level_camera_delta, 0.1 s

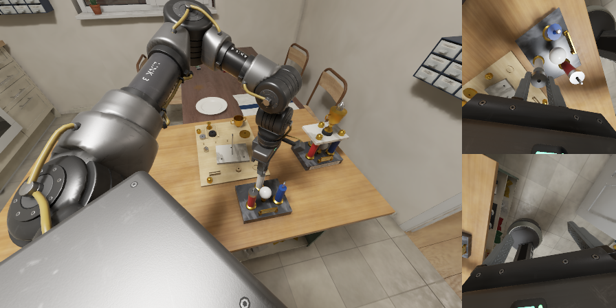R 578 372 53, 0 100 0, 76 0 -65, 110. L 109 478 371, 0 100 0, -56 0 -83, 31. Base. Head 41 48. Camera 637, 0 74 67, 100 0 0

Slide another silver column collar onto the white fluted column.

R500500500 L500506500500499500493 B500500500
